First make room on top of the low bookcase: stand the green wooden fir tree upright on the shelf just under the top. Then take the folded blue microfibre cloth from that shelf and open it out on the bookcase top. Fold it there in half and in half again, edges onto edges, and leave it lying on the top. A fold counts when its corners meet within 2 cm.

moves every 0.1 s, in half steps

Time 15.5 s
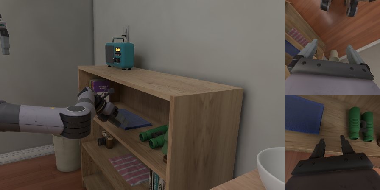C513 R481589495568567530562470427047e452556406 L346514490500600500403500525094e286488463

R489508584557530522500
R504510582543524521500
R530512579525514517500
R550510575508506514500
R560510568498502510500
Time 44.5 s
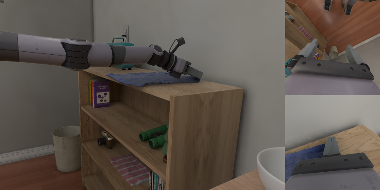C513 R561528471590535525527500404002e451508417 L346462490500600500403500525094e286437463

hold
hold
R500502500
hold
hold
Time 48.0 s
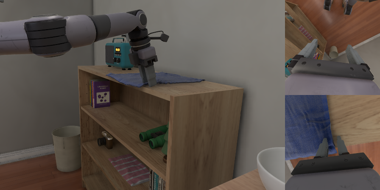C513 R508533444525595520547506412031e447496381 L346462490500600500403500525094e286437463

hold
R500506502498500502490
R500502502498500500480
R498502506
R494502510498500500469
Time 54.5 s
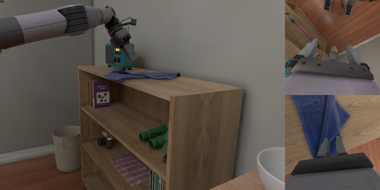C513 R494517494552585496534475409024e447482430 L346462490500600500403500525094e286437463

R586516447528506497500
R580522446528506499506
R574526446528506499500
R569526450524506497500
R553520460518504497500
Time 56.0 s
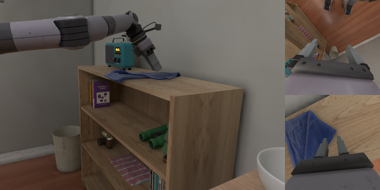C513 R517524478554583515527500404030e452492409 L346462490500600500403500525094e286437463

hold
R504502502502508500500
R508504502502516500500
R512508504504526498500
R516510504504534498500
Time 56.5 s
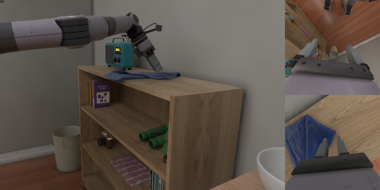C513 R518525479556582509514502401030e452492412 L346462490500600500403500525094e286437463

R516512504504538498500
R516512504504540498500e493488550
R516512504504540498500e490484554
R514512506504536498500e488490552
R512516504504528498500
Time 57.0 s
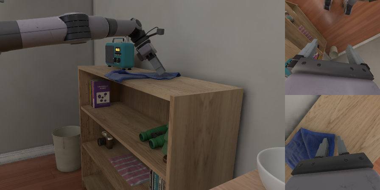C513 R522528480557582492480505402030e450489425 L346462490500600500403500525094e286437463

R508524502502520500500
R504524500502510500500
R502518502
R500510500500500500500
R500504500
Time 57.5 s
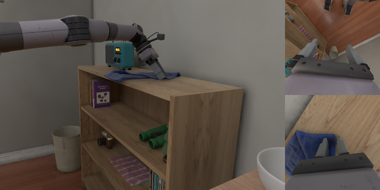C513 R523533480557582489473506404030e449491429 L346462490500600500403500525094e286437463

hold
hold
hold
hold
R502502498
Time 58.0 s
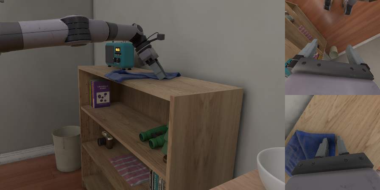C513 R523533480557582489473506404030e449491429 L346462490500600500403500525094e286437463

hold
hold
hold
R500504500
R500506500
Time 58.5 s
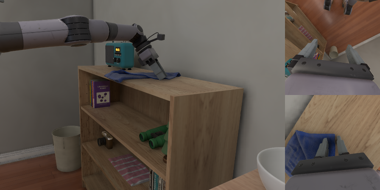C513 R523533480557582489473506404030e449491429 L346462490500600500403500525094e286437463

hold
hold
R502504500500500500490
R502504502500500500480
R502502506
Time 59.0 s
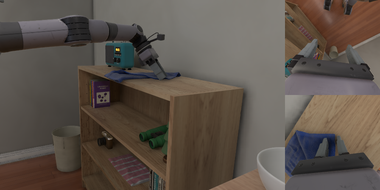C513 R524533480557582490473506404030e449491429 L346462490500600500403500525094e286437463

R502502510498500502470
R502504510
R502504510
R504504510
R504504510
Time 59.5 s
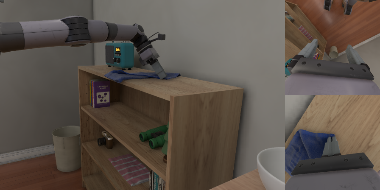C513 R524533482556582489473506404003e447491433 L346462490500600500403500525094e286437463

R502504508
hold
hold
hold
R500494506500496498500
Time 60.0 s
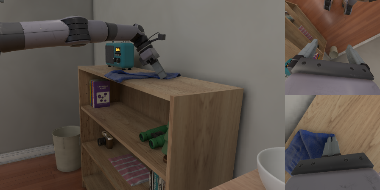C513 R525533483556582489473506404003e447491434 L346462490500600500403500525094e286437463

R500484514502492496500
R501466524502484490500
R501450536502478486500
R502442552501466480500
R502442566503458476500
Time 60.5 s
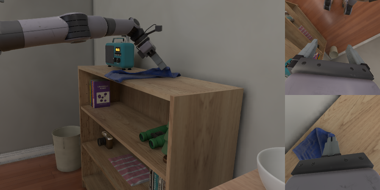C513 R525522492567574503494509401003e447488432 L346462490500600500403500525094e286437463

R502448572505452472500
R502458576505450470500
R502470578505448468500
R502482578505448468500
R502496576505448470500
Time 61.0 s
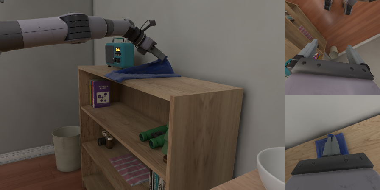C513 R526513511576553538540509409003e449489428 L346462490500600500403500525094e286437463

R500508574503450472500
R502522566503456474500
R500530554503464478500
R501530536504476486500
R499522522502486492500
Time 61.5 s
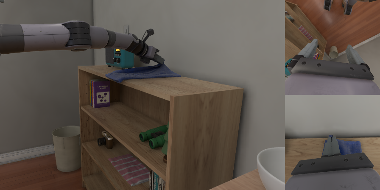C513 R526519525569538562566501425003e448494431 L346462490500600500403500525094e286437463

R498510510500492496500
hold
hold
hold
hold
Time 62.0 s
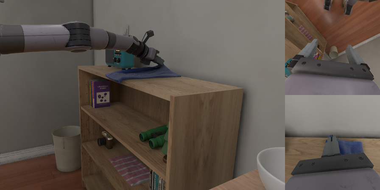C513 R526519526568538563568500427003e448495432 L346462490500600500403500525094e286437463

R500506506
R500514514502500498500
R499524524
R497528530502498496500
R497530532
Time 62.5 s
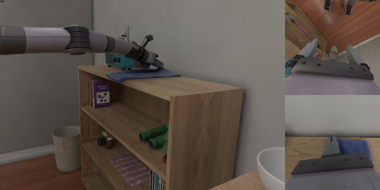C513 R526524531569535564568500427003e446497437 L346462490500600500403500525094e286437463

R499528532502500498500
R499524526502500498500
R499518518502500498521
R500510508
hold
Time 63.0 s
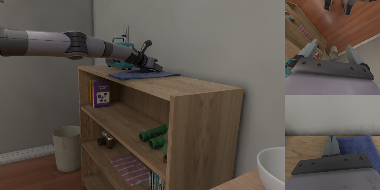C513 R526529535569534564568500426003e442502445 L346462490500600500403500525094e286437463

hold
hold
hold
R500500500
hold
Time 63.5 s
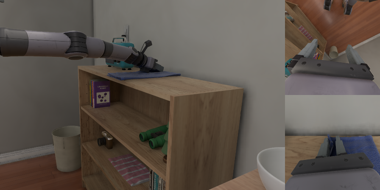C513 R526529536569534564568500427024e442502446 L346462490500600500403500525094e286437463

hold
R496490500
R490480500
R478466495496498496500
R463458483488494492500e526456445
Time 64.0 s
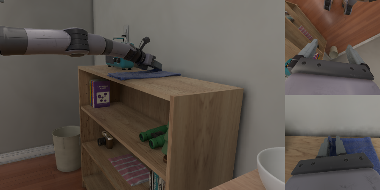C513 R522524535569534564569497427024e444499442 L346462490500600500403500525094e286437463

R449458464478488489500e532452419
R436468444466484485500
R428474428457480479500
R422476422451478477500
R422478420449478477500
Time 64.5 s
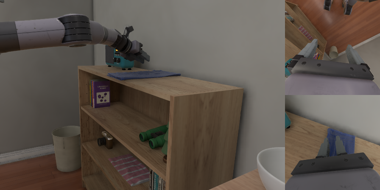C513 R504516519565545561576464446024e451491418 L346462490500600500403500525094e286437463

R422480420449478477505
R424492424451478477500
R426506428451478477514
R428522434451478477500
R430532438451478479523
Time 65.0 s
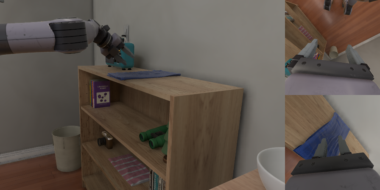C513 R485517500564556553572433483047e452495401 L346462490500600500403500525094e286437463

R432538440451478479500
R432538440453480479508
R434538442453480479500
R440536448457482481503
R455528459466486485500
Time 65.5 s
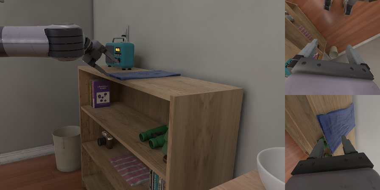C513 R468526486567562541558422523058e451499395 L346462490500600500403500525094e286437463

R469520473476490491500
R486510486
hold
hold
hold
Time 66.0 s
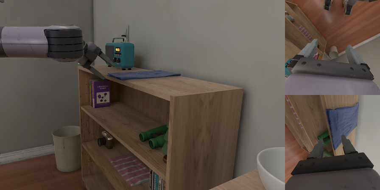C513 R466528483567563539555422531058e451500394 L346462490500600500403500525094e286437463

hold
R508506512500498496509
R521512523502498494520
R535522533504498492500
R547528539506500492500
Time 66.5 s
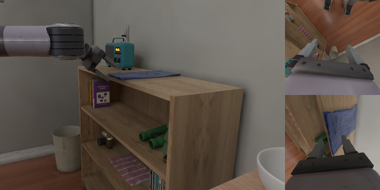C513 R471531488570559540551419530058e452499396 L346462490500600500403500525094e286437463

R549534539
R547536533
R537536523
R524532513
R512528508
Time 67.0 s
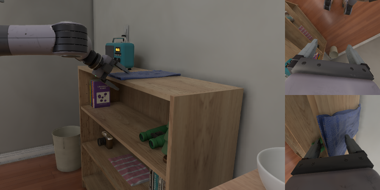C513 R481540495571558541550418529078e452498402 L346462490500600500403500525094e286437463

R504520502
R500510500
R500504500
hold
hold
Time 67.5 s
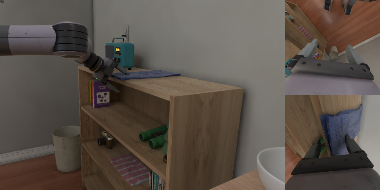C513 R481541495571557541550418529078e452498403 L346462490500600500403500525094e286437463

R500504500
R500506500
hold
hold
R494504496
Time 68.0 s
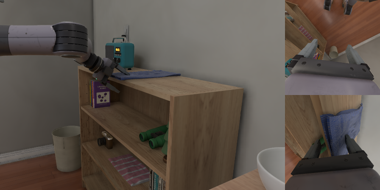C513 R481542495571557541549418528078e452498403 L346462490500600500403500525094e286437463

R488504492
R482504489
R478504487
R480504487
R484504488
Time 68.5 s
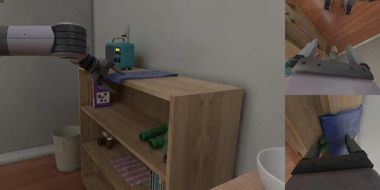C513 R476542492571557541549418528078e452499401 L346462490500600500403500525094e286437463

hold
hold
hold
hold
hold
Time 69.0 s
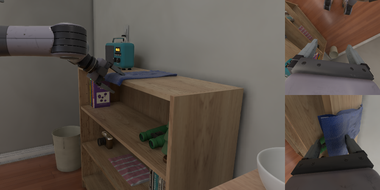C513 R476542492571557541549418528078e452499400 L346462490500600500403500525094e286437463

hold
hold
hold
R500494500
R502484500500500502493
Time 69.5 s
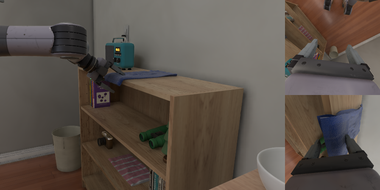C513 R476541492571557541550418529078e452499400 L346462490500600500403500525094e286437463

R504474500
R504468502500500500485
R496470498
R490478494500500498484
R490488492
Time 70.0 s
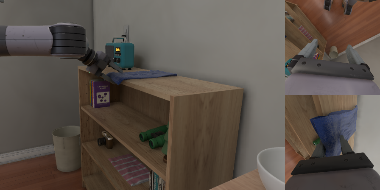C513 R475534491571557541549418529048e452499399 L346462490500600500403500525094e286437463

R494496496500500500484
R494498496
R492498496500500500484
R492498494
R492496496500500500492
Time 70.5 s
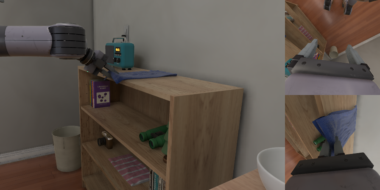C513 R473534490571557541549418529009e452499398 L346462490500600500403500525094e286437463

R490498494500500500492
R490500494
R492500494
R494500496
hold
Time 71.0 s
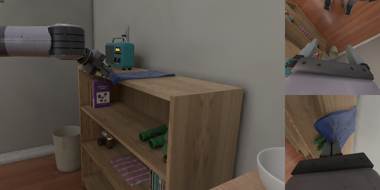C513 R471534489571557541549418528008e452499397 L346462490500600500403500525094e286437463

hold
hold
R490498494
R480498489
R467496481
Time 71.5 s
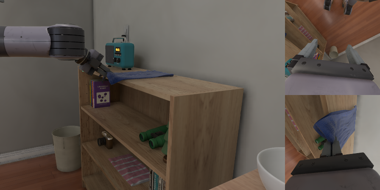C513 R468533487571557541549418528008e452500397 L346462490500600500403500525094e286437463

R455496475
R447496470
R445494470
R453488473498500502500
R465478481498500504500
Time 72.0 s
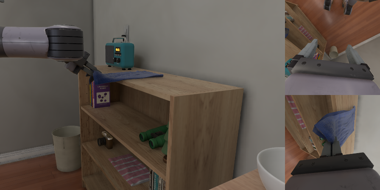C513 R455531480570558541550418529008e451500395 L346462490500600500403500525094e286437463

R490462492498500506500
R512448506496500508500
R537438521492500510500
R553434532488500514500
R571436540487500520500
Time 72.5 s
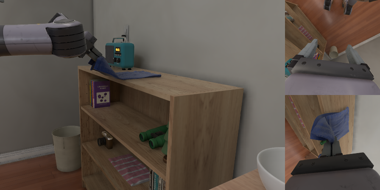C513 R463517484564567537558426534008e452497398 L346462490500600500403500525094e286437463

R583444546487500522500e499454544
R592462551487500524500e498448556
R596478553485502524500e494450564
R592508551485500526500e492462572
R585528547485500524500e490476580
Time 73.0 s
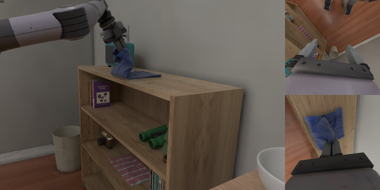C513 R486511497546584528573446542008e451486412 L346462490500600500403500525094e286437463

R571546538489500518500e490488570
R553552530490500512500
R535544517494500508500
R518532509
R508518504
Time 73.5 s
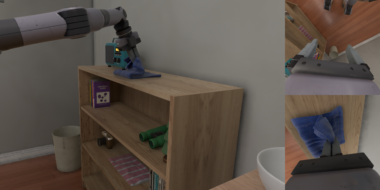C513 R496521503538590523578456545008e448485425 L346462490500600500403500525094e286437463

hold
hold
hold
hold
hold
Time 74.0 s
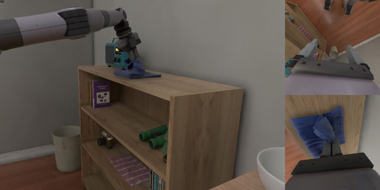C513 R496521503538590523577455545008e449485426 L346462490500600500403500525094e286437463

R504506504
R510512510498500502500
R516520516
R519524517
R516522514
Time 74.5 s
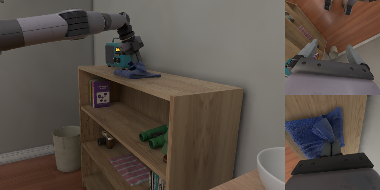C513 R499525506537590522578457545008e447486430 L346462490500600500403500525094e286437463

R512516510502500500516
R506508506
R502502502500500500500
hold
R500500500
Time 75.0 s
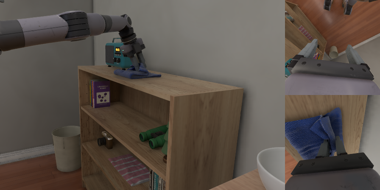C513 R500527508537590523578456545024e447487432 L346462490500600500403500525094e286437463

hold
hold
hold
hold
hold
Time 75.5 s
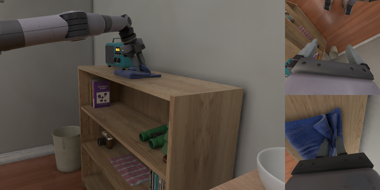C513 R501527508537590523578456545024e447487432 L346462490500600500403500525094e286437463

hold
hold
hold
hold
hold
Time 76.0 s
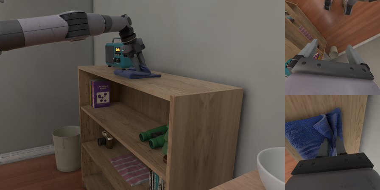C513 R500527508537590523578456545024e447487432 L346462490500600500403500525094e286437463

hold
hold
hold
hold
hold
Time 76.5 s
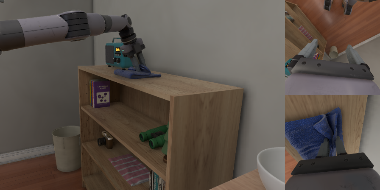C513 R501527508537590523578456545024e447487432 L346462490500600500403500525094e286437463

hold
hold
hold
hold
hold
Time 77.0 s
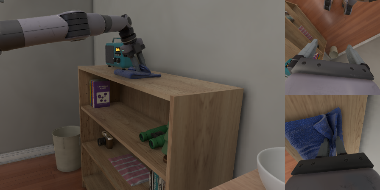C513 R501527508537590523578456545024e447487432 L346462490500600500403500525094e286437463

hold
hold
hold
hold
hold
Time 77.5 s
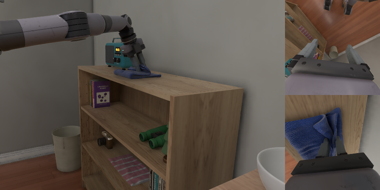C513 R501527508537590523578456545024e447487432 L346462490500600500403500525094e286437463

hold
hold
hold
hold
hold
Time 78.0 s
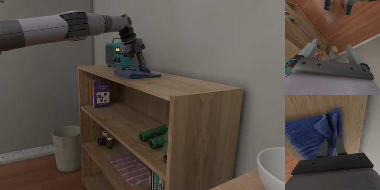C513 R501527508537590523578456545024e447487432 L346462490500600500403500525094e286437463

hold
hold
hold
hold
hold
